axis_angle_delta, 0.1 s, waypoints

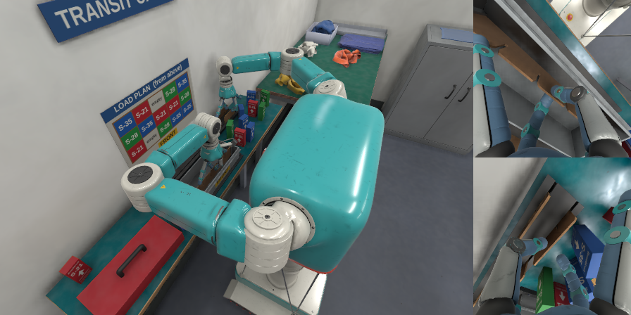R 496 -364 74, -7 0 -100, -99 14 7, 22, tips 0 -18 123, 95 0 110, 0 18 123, -95 0 110. L 371 -14 54, 0 -2 -100, -100 0 0, 0, tips 0 7 123, 92 0 112, 0 -5 123, -95 0 109. Base. Camera -2 472 744, 33 -60 -73, -88 -47 -2

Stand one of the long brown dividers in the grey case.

right position: 0.0 0.0 0.0; gripper: 2.2; thumb: 0.0 0.1 0.0; index: 0.1 0.0 -0.1; middle: 0.0 0.1 0.0; ring: -0.1 0.0 -0.1
left position: 0.0 0.0 -0.1; rotation: 0.17 -0.45 0.88 0.1; thumb: 0.0 0.1 0.0; index: -0.1 0.0 0.0; middle: 0.0 -0.1 0.0; ring: -0.1 0.0 0.0
base: 0.0 0.0 -0.1
